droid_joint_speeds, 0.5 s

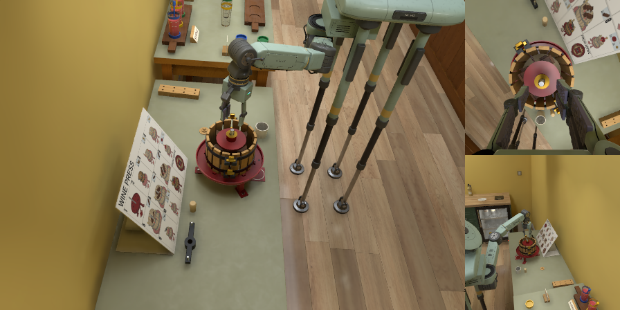R joints -85 113 84 53 77 104 -32, 585 531 292, 4 6 -100, 87 -50 1, 50. Torso joints 617. Base. Camera 615 1498 1180, -3 -67 -74, -100 -3 6

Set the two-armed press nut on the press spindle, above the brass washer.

[0.01, 0.00, 0.00, -0.02, 0.00, 0.00, 0.01, 0.58, 0.000, 0.000, 0.000, 0.000]
